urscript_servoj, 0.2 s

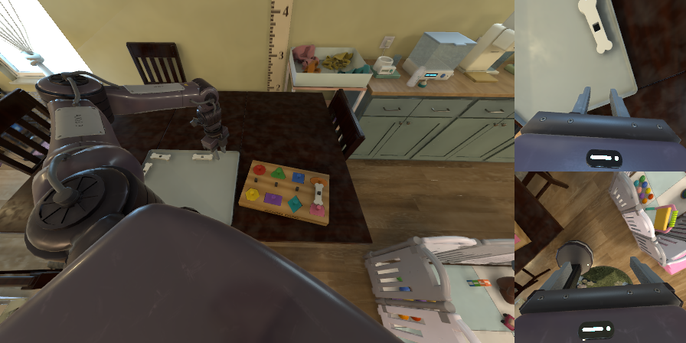R joints -15 131 8 107 -66 34 123, 430 -408 301, 0 0 -100, 0 -100 0, 110. L joints 91 76 -110 91 -71 0 18, 432 463 88, 0 -1 -100, 100 6 0, 36. Torso joints 885. Base. Head 35 55. Camera 114 42 670, 47 33 -82, 57 -82 0
servoj([-0.2620, 2.2828, 0.1473, 1.8734, -1.1591, 0.5921, 2.1522]) # right
rq_move(0) # right
servoj([1.5947, 1.3254, -1.9235, 1.5800, -1.2350, 0.0066, 0.3190]) # left
rq_move(173) # left
set_torso([0.885])
set_base([0.000, 0.000, 0.0000])
set_head([0.6053, 0.9601])

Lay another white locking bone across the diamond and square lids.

servoj([-0.2643, 2.2836, 0.1481, 1.8722, -1.1583, 0.5922, 2.1525]) # right
servoj([1.5720, 1.3676, -1.9099, 1.4688, -1.2353, 0.0327, 0.3202]) # left
set_base([0.000, 0.000, -0.0003])
set_head([0.6035, 0.9601])
